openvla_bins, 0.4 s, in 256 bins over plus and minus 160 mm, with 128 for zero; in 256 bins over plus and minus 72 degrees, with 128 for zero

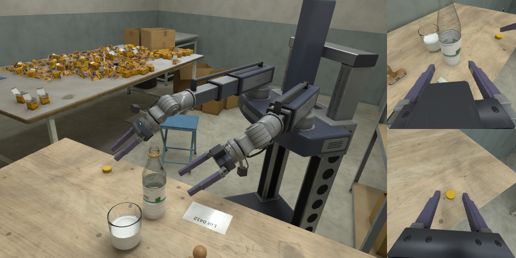R -264 80 912, -74 67 -6, -45 -43 79, 52. L -18 148 756, -84 53 -4, -32 -45 83, 80. Camera 568, 6 -89 -45

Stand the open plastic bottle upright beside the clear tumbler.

done
